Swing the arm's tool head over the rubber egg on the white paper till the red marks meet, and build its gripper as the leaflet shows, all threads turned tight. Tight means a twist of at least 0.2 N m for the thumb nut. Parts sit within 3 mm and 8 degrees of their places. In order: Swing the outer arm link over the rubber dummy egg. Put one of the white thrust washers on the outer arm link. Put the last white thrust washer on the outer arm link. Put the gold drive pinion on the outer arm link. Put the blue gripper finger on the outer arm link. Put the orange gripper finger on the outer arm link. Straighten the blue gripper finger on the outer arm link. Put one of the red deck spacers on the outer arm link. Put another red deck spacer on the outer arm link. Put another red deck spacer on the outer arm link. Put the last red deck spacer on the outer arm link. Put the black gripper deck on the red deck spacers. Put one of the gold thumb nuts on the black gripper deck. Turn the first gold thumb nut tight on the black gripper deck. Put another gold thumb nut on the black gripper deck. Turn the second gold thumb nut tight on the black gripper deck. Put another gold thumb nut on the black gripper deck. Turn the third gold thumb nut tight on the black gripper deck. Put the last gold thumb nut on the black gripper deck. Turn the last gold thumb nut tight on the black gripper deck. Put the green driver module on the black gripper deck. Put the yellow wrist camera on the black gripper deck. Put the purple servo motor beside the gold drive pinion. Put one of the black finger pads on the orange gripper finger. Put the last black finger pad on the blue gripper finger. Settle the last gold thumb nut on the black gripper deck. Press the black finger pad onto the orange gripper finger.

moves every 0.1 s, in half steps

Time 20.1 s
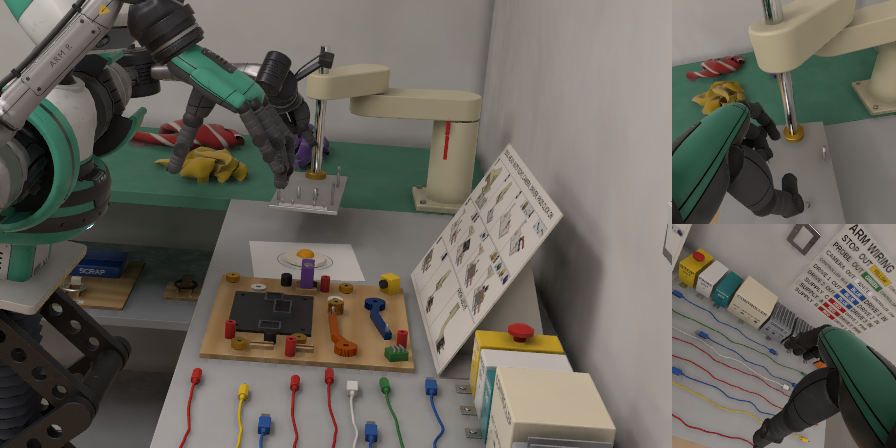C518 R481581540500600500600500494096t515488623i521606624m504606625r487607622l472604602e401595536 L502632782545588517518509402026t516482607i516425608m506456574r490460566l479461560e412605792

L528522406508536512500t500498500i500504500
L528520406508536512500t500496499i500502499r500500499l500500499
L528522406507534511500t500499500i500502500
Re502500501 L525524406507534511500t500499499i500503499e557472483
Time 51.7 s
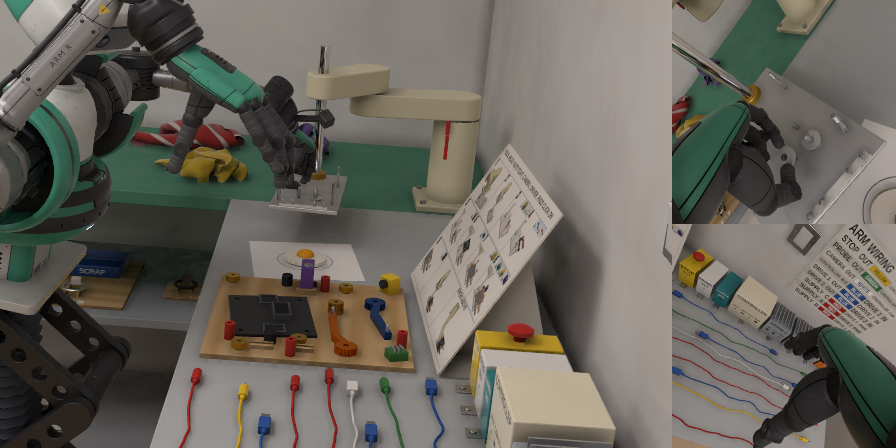C518 R481581540500600500600500494096t515488623i521606624m504606625r487607622l472604602e401595536 L496652771500600500460500408011t518472607i518436608m507455564r490458557l478459553e413607792

L500510500
L500510500
L500512500
L500512500
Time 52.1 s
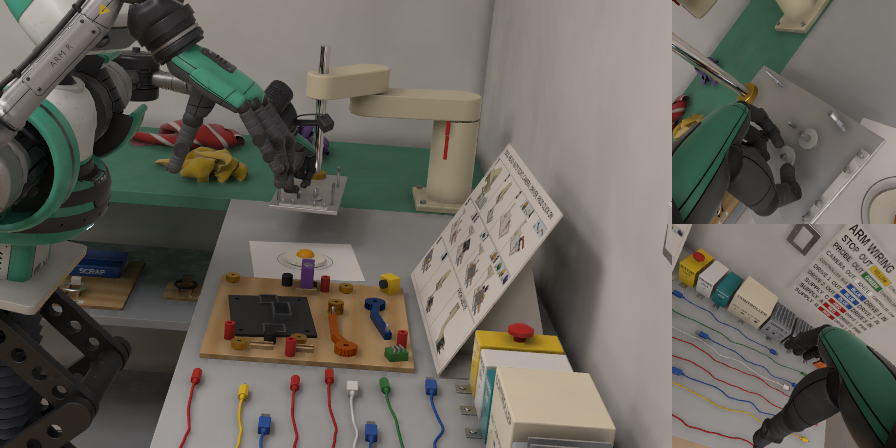C518 R481581540500600500600500494096t515488623i521606624m504606625r487607622l472604602e401595536 L497654771500600500460500408011t518471607i518436608m507455564r490458557l478459553e412607792

L500512500
L500510500
L498510499
L498508499
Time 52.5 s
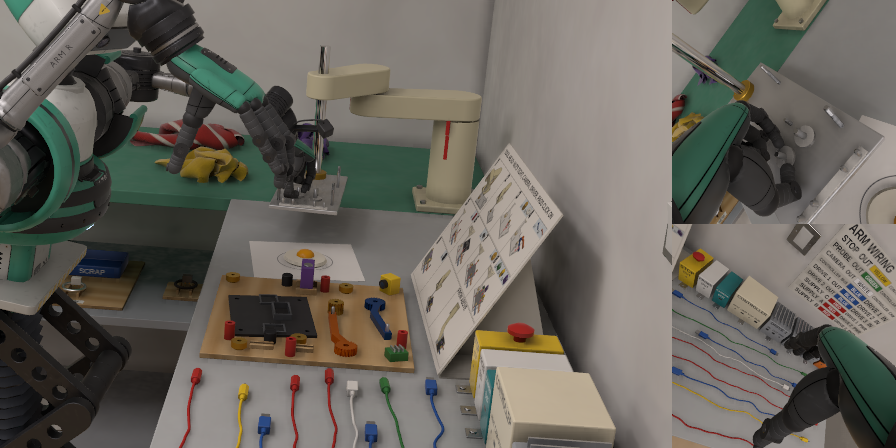C518 R481581540500600500600500494096t515488623i521606624m504606625r487607622l472604602e401595536 L497656771500600500460500408011t518471607i518436608m507455564r490458557l478459553e412607792

L500506500
L500504500
L500504500
hold
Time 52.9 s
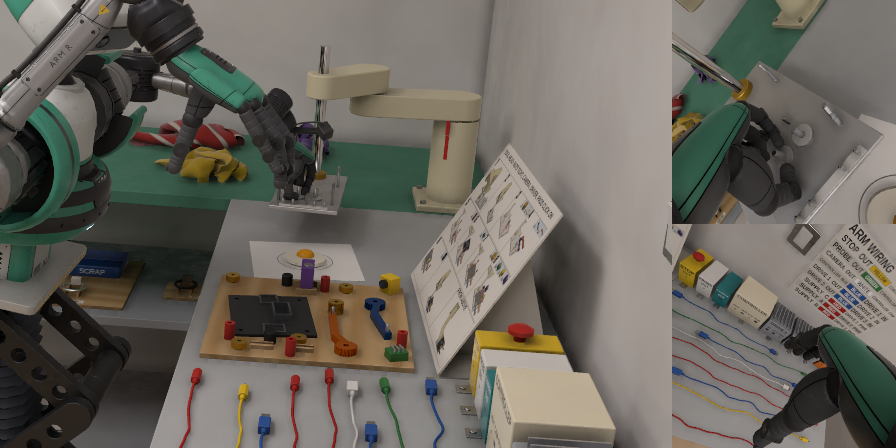C518 R481581540500600500600500494096t515488623i521606624m504606625r487607622l472604602e401595536 L497657771500600500460500408011t518471606i518435608m507455564r490458557l478459553e412607792

L500500500
Lt499499500r500499500
hold
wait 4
Li500502499
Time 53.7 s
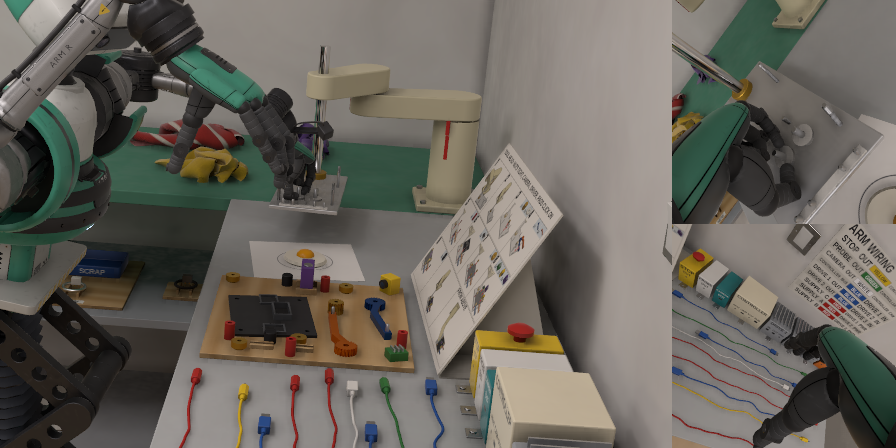C518 R481581540500600500600500494096t515488623i521606624m504606625r487607622l472604602e401595536 L497657771500600500460500408011t518471606i518435608m507455564r490458558l478459553e412607792

Lt500501500i500499500
Lt500502500i500498500
Lt500503500i500498500
Lt500503500i500497500
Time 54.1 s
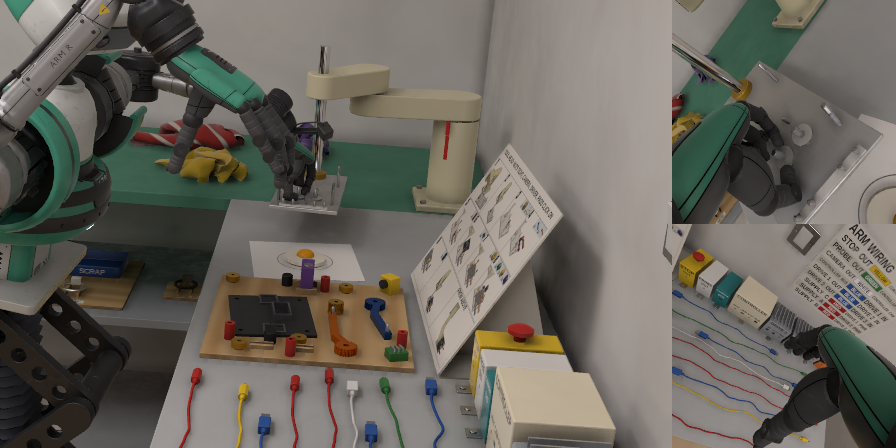C518 R481581540500600500600500494096t515488623i521606624m504606625r487607622l472604602e401595536 L497657771500600500460500408014t517473606i518434608m507455564r490458558l478459553e412607792

Lt499505500i499494500m500500502r500501501l500500501
Li499494500m500501505r500500503
Li499494500m500501507r500500504l501503503
Lm500500506r500501504l501502503
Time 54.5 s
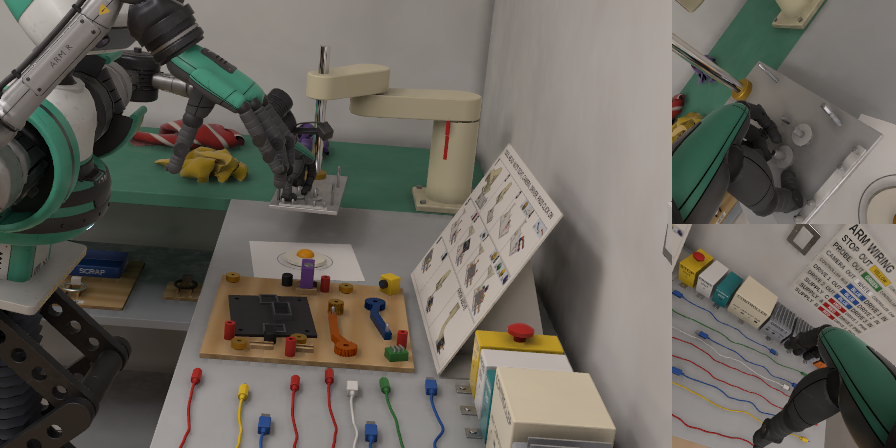C518 R481581540500600500600500494096t515488623i521606624m504606625r487607622l472604602e401595536 L497657771500600500460500408021t516478606i517427607m507457570r490458561l478461555e412607792

L500496500m500500505r500500503l501501503
L499482502r500500502l500500502
L500466500i500502500r500500502l500500502
L500452500l500500502
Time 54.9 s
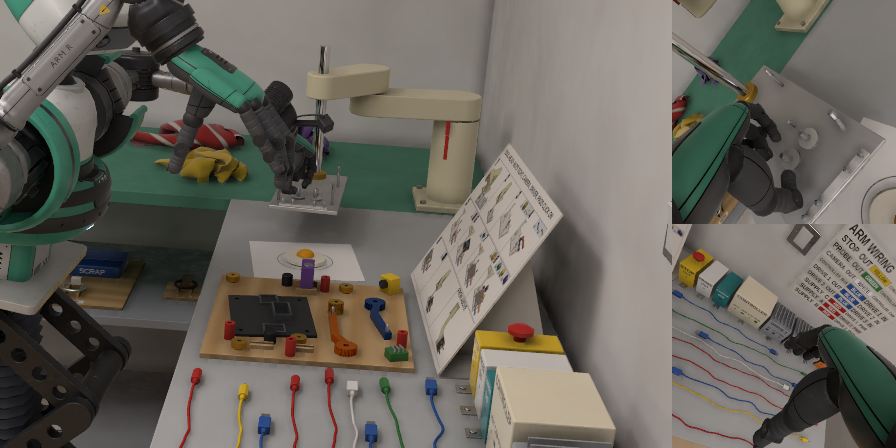C518 R481581540500600500600500494096t515488623i521606624m504606625r487607622l472604602e401595536 L497653771500600500460500408021t516478606i517427608m507457574r490458564l479461558e412607792

L500446500
L500452500i500501500r500501501l500500502
L500464500r500501501
L500480500r500501501
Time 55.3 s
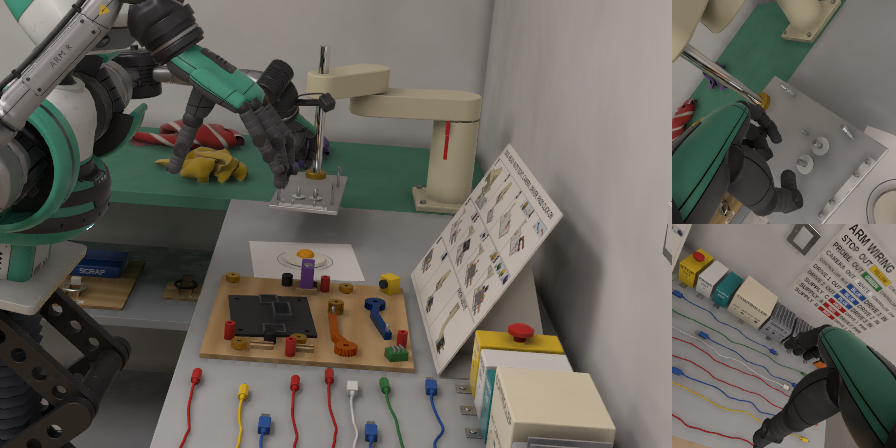C518 R481581540500600500600500494096t515488623i521606624m504606625r487607622l472604602e401595536 L496644771500600500460500408020t516478606i517428608m507457574r490459565l478461560e413606792

Lr500500501
Lr500500501
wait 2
Lt501502504i500497506m499500504
Lt501510513i501486515m499498521
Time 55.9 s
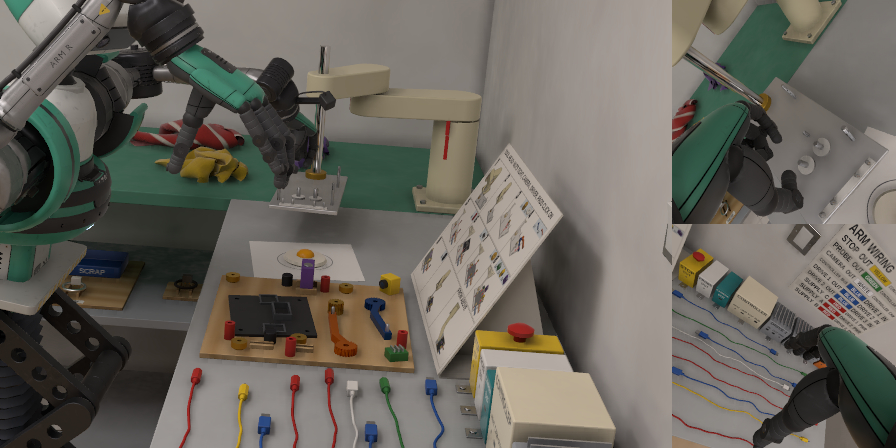C518 R481581540500600500600500494096t515488623i521606624m504606625r487607622l472604602e401595536 L496643771500600500460500408022t517479608i516426611m506457576r490460566l478461560e413606792

Lt501522517i504474516m498478542
Lt500529512i506472509m500445545
Lt500524505i505484503m501446530
Lt499514500i504494501m502463511
